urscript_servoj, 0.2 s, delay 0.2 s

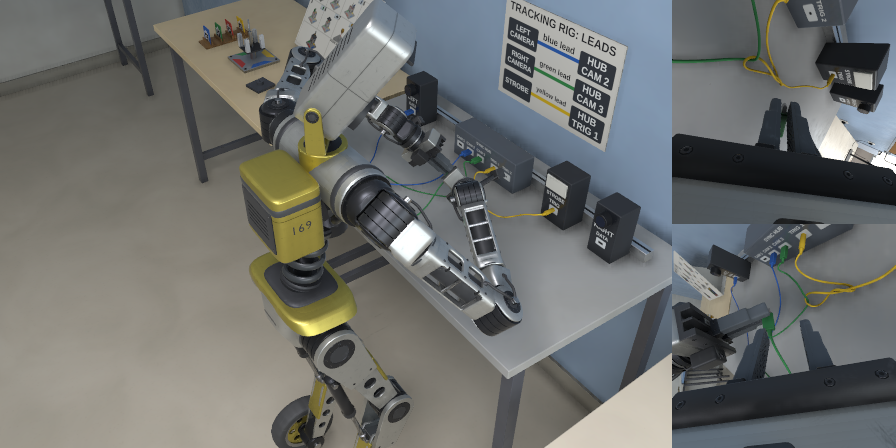R joints 35 34 -54 121 -141 49 61, 434 22 137, 49 72 -49, 35 -68 -65, 37. L joints 88 55 -109 123 -137 36 123, 461 102 122, 53 -49 -69, 31 -65 69, 9. Torso joints 431. Base. Camera -531 -1094 1226, 37 68 -64, 86 -51 -6
servoj([0.6023, 0.5934, -0.9465, 2.1154, -2.4644, 0.8519, 1.0559]) # right
rq_move(169) # right
servoj([1.5436, 0.9552, -1.9034, 2.1394, -2.3838, 0.6257, 2.1498]) # left
rq_move(234) # left
set_torso([0.431])
set_base([0.000, 0.000, 0.0000])

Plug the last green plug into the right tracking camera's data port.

servoj([0.5908, 0.5056, -0.9712, 2.0733, -2.4941, 0.8092, 1.0757]) # right
rq_move(180) # right
servoj([1.5290, 0.9761, -1.8952, 2.1490, -2.4176, 0.6340, 2.2179]) # left
rq_move(255) # left
set_base([0.000, 0.000, -0.0001])
